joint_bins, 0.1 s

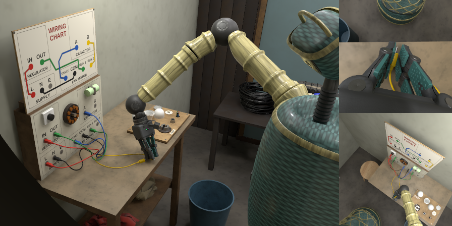R joints 121 21 36 99 -35 -64 48, 668 -93 33, -42 8 -91, 18 98 0, 12. Torso joints 570. Camera 15 937 907, 43 -77 -48, -86 -51 5

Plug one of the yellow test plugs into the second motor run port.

121 129 131 118 138 112 122 25 128
